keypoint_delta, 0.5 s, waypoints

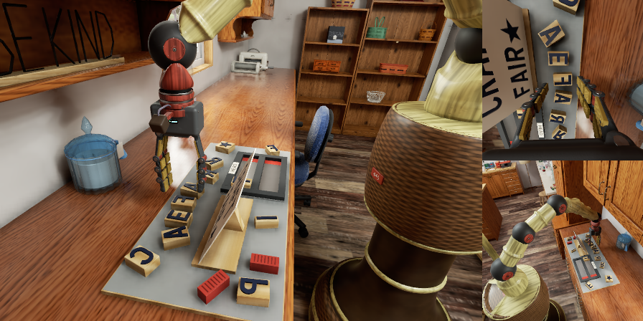R -116 316 507, 0 100 2, -99 0 14, 65. Camera 396, 2 45 89, 100 -4 0

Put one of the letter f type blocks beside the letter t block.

R500536502500500494500499494
